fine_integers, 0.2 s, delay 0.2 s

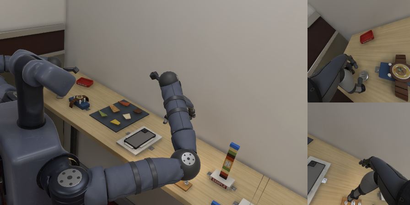R 606 -71 214, 0 0 -100, 100 0 0, 96, tips 15 -12 123, 21 106 124, 4 106 125, -13 107 122, -28 104 102. L 407 586 47, 0 0 -100, -57 -82 0, 18, tips 17 -25 107, 17 -71 108, 6 -44 74, -10 -40 66, -21 -39 59. Camera -199 -741 855, 61 62 -49, 76 -62 16
60637,-7142,21395,-22217,-22204,18,9600,1492,-1201,12307,2112,10563,12425,393,10631,12533,-1256,10666,12163,-2815,10435,10224,40727,58615,4665,29976,-9383,24,1790,1703,-2459,10690,1669,-7121,10797,648,-4379,7380,-955,-3987,6623,-2092,-3932,5943

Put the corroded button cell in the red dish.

60641,-7139,21392,-22214,-22205,14,9600,1492,-1200,12307,2112,10562,12425,393,10631,12533,-1256,10666,12164,-2815,10434,10224,43616,53898,6952,27694,-14822,-15,1479,1749,-2572,10661,1778,-6583,10750,648,-4379,7481,-1055,-3985,6626,-2092,-3831,5944
